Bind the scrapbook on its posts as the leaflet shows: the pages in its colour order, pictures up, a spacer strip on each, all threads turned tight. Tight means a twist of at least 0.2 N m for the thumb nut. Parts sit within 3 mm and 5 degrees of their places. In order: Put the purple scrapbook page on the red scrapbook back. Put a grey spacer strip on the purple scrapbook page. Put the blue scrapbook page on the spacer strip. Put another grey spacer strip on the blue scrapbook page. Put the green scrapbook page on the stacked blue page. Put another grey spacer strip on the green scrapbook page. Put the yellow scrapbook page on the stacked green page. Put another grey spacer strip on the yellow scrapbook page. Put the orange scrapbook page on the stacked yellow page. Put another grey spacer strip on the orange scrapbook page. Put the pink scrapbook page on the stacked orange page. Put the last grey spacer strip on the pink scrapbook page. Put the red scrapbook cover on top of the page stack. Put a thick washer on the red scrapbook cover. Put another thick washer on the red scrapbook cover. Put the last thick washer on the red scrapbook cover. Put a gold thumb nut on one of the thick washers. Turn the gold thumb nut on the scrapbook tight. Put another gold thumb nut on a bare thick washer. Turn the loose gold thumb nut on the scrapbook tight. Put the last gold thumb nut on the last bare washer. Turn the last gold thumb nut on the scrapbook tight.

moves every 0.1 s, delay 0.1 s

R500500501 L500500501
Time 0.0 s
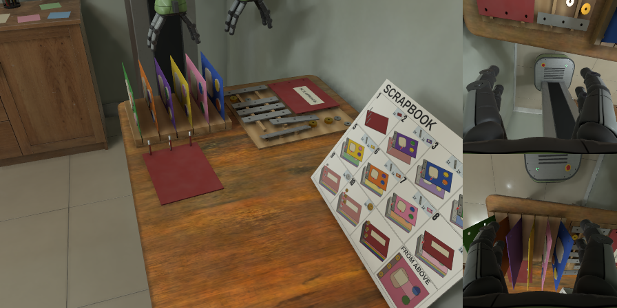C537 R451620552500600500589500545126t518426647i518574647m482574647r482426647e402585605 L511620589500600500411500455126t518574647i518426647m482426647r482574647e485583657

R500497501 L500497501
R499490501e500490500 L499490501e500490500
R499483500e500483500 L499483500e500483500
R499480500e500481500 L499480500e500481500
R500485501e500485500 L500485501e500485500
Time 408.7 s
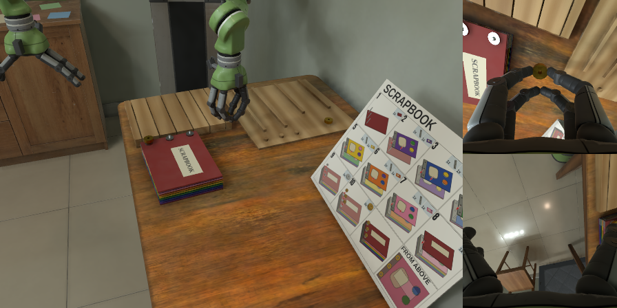C537 R375620476500600500600500505126t518400627i518603629m482601629r482397628e393568551 L496644479499600500580501560019t518517647i518482647m482494643r482508643e500579557

Re500498499 L467494488e488492483
L460495486
L461503486
L469514489500500500500
L481520494
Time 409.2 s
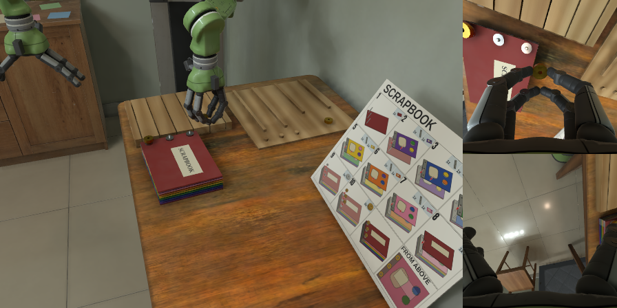C537 R375621476500600500600500505126t518400627i518603629m482601629r482397628e393567551 L479643473499600500580501560019t518517647i518482647m482494643r482508643e494575549

L493518498499500500500
L500511501
hold
hold
hold
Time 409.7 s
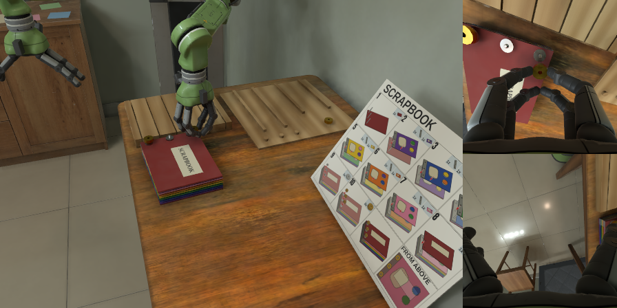C537 R375620476500600500600500505126t518400627i518603629m482601629r482397628e393567551 L474650471499600500580501560019t518517647i518482647m482494643r482508643e492577546

hold
hold
hold
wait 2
L497500506
L494501510
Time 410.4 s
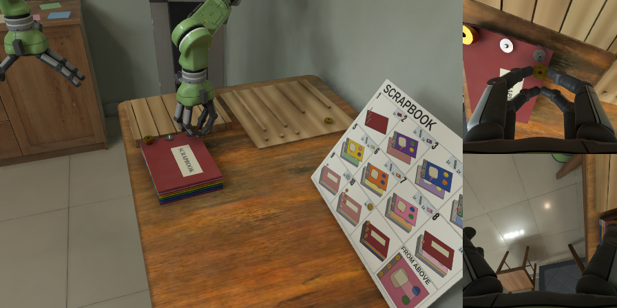C537 R375620476500600500600500505126t518400627i518603629m482601629r482397628e393567551 L474650471499600500580501560019t518517647i518482647m482494643r482508643e492577546

L492501511
L493500509
L496501506
L499503503
L500503501
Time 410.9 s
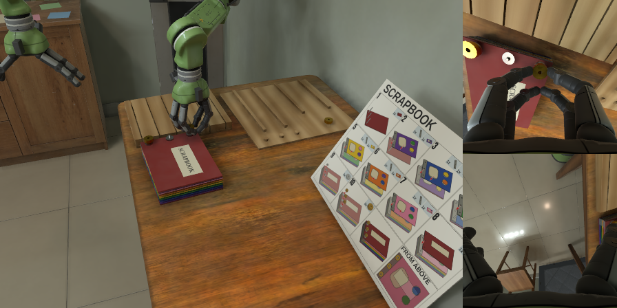C537 R375620476500600500600500505126t518400627i518603629m482601629r482397628e393567551 L471652475499600500580501560019t518517647i518482647m482494643r482508643e491578549

L501502501
L501503501
L501503501
L500501501
hold
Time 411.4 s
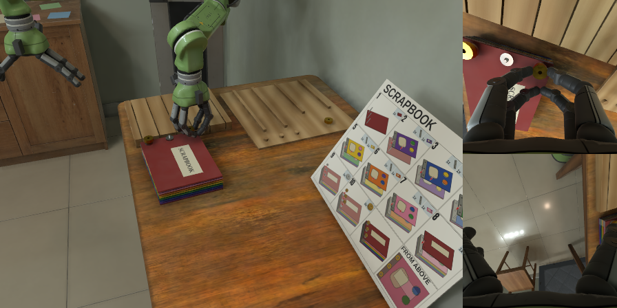C537 R375620476500600500600500505126t518400627i518603629m482601629r482397628e393567551 L471653475499600500580501560019t518517647i518482647m482494643r482508643e491579549

hold
Lt500492497i500511496
Lt500497499i500504499m500501500r500499500
Lt500501500i500499500m500499500r500501500
Lt500501500i500499500m500498500r500502500
Lt500502500i500498500m500498500r500502500
Lt500502500i500498500m500497500r500503500
Lt500504500i500496500m500493501r500506501
Li500497499m500490502r500509502
Lt500501500m500490503r500509503
Li500500499m500492502r500507502
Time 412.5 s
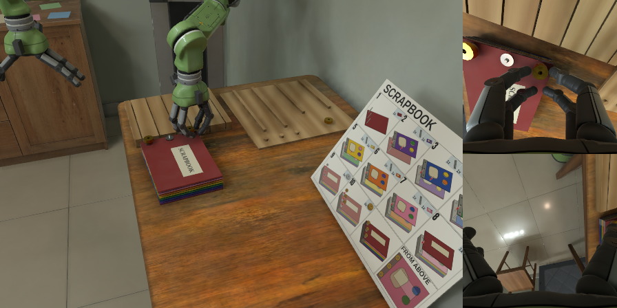C537 R375620476500600500600500505126t518400627i518603629m482601629r482397628e393567551 L471653475499600500580501560029t518523647i518478647m482487644r482514644e491579549

L500500502m500495502
L498500505m500497501r500503501
L496501509
L495501510500500499500t501500499m500499500
L495501509m500499500
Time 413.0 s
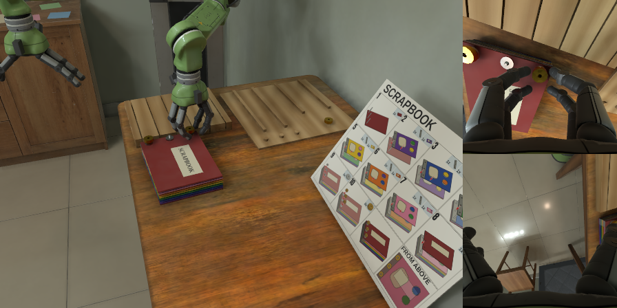C537 R375621476500600500600500505126t518400627i518603629m482601629r482397628e393567551 L469654477499600500580501560029t518522647i518478646m482479647r482522647e491579551

L497500505
hold
hold
L501499501500477500500t500498500i500502500m500503500r500497500
L501499501500453500500t500496500i500504500m500505500r500495500
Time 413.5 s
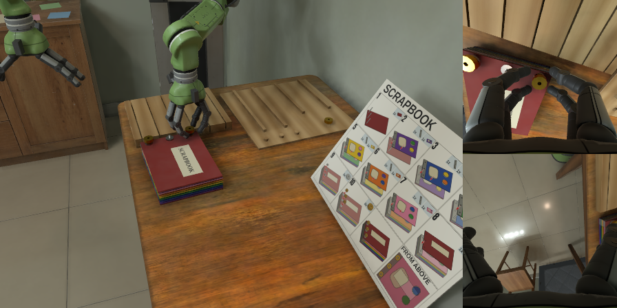C537 R375620476500600500600500505126t518400627i518603629m482601629r482397628e393567551 L468654479500600500580500560029t519522646i518478646m482478647r482522647e491579552

L500499502500442500500r500495500
L500499501500442500500t500496500i500504500m500505500r500495500
L500499501500442500500t500496500i500504500m500504500r500496500
L501499501500441500500t500496500i500504500
L501500501500441500500t500499500i500502500m500503499r500497499
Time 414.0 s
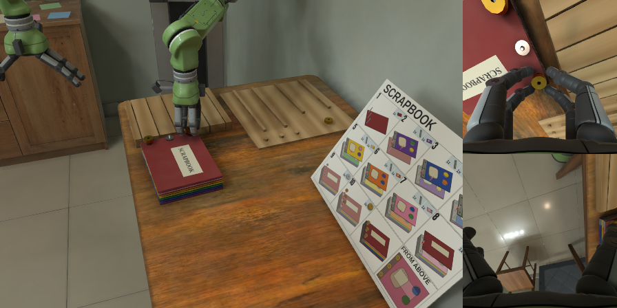C537 R375620476500600500600500505126t518400627i518603629m482601629r482397628e393567551 L468654479500600500497500600019t519517646i518482646m482484647r482516647e490576551

L501499501499441500500t500496499i500507498m500508497r500492497
L500499501499441500500t499500500i500501500m500501500r500498500
L500499501500442500500t500497499i500505499m500505499r500495499
L500499501500442500500t500501501i500499501m500496502r500504502
L501499501500442500500t500499501i500500501m500500501r500500501
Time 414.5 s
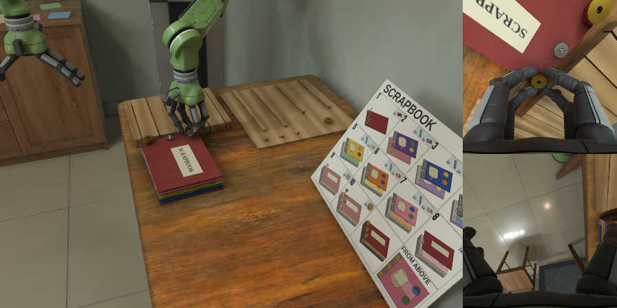C537 R375620476500600500600500505126t518400627i518603629m482601629r482397628e393567551 L468654479500600500411500546011t518514646i518487646m482489646r482511646e490571550

L501499501500441500500t500497501i500498501m500502501r500497501
L501499501500445500500t500496500m500504500
L501499501500465500500t500495500m500505500r500495500
Lt500495500m500505500r500495500
Lt500495500m500504500
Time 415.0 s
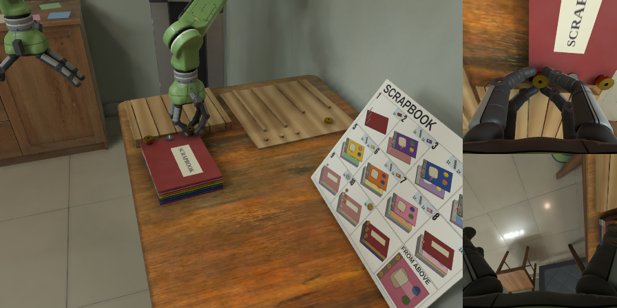C537 R375620476500600500600500505126t518400627i518603629m482601629r482397628e393567551 L468654479500600500411500455007t519510647i518486647m482492647r482507647e490568549

Lt500498499i500504499m500503498r500496498
L500499502500504500500t500495497i500509497m500508496r500491495e500504500
L500500501500523500500t500494496i500512495m500511494r500488494
L501500501500544500500
L501499502499554500500t500495498i500507498
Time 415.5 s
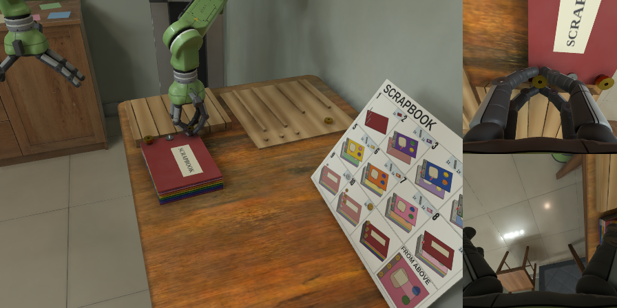C537 R375621476500600500600500505126t518400627i518603629m482601629r482397628e393568551 L468654479500600501406500466000t519506646i518492645m482493646r482505646e490569550

L500499502499557500500t500495498i500507498m500511495r500488495
L500499502500557500500
L500499501500557500500
L501499501500557501500m500512495
L501499501500557501500i500508497
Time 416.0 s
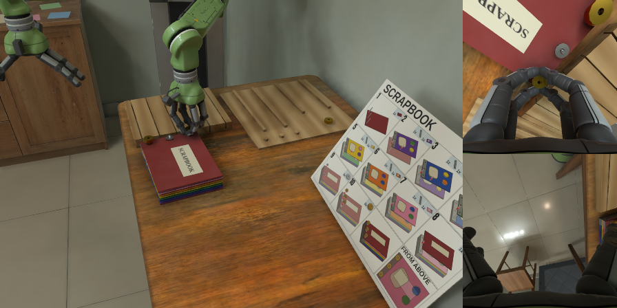C537 R375620476500600500600500505126t518400627i518603629m482601629r482397628e393567551 L468654479500600500422500562000t519504645i518492645m482494646r482505646e490573551

L500499502500557500500
L500499501500556500500
L501500501500556500500
L501500501500556500500
L500500502500557500500t499495498
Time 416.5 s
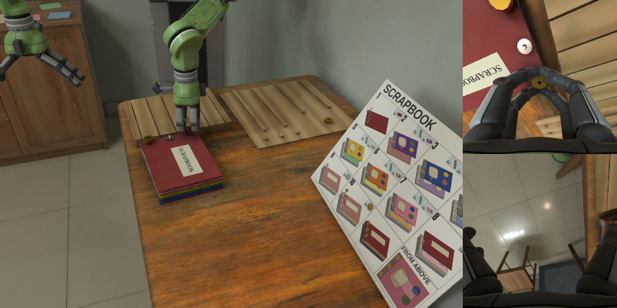C537 R375620476500600500600500505126t518400627i518603629m482601629r482397628e393567551 L468654479500600500513500599000t519505645i518492645m482494646r482505647e490576551

L500499501500557500500
L500500501500557500500
L500500501500556500500t500495498
L500500502500556500500
L500499502500557500500r500487494
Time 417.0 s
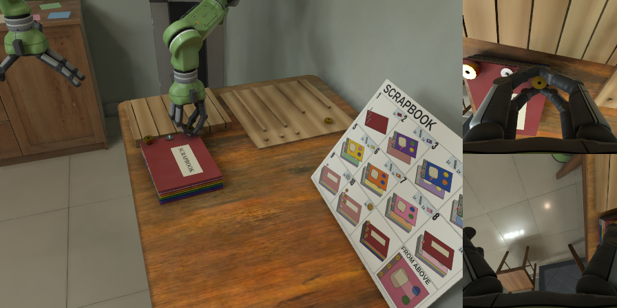C537 R375620476500600500600500505126t518400627i518603629m482601629r482397628e393567551 L468654479500600500595500531000t518504645i518492645m482494646r482505647e491580552

L500500502500557500500
L500500501500557500500
L500500502500557500500
L500500502500556500500m500512495
L501500502500556500500
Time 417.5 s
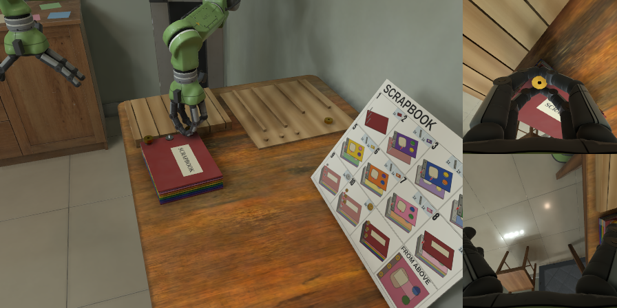C537 R375620476500600500600500505126t518400627i518603629m482601629r482397628e393567551 L468654479500600500575500434000t519505645i518493645m482494646r482506647e491583553

L501500501500557500500
L501500501500557500500
L501500502500557500500
L501500502500557500500t500498499i500505498m500507497r500492496
L501500501500553500500t500504500i500498500m500498499r500501498
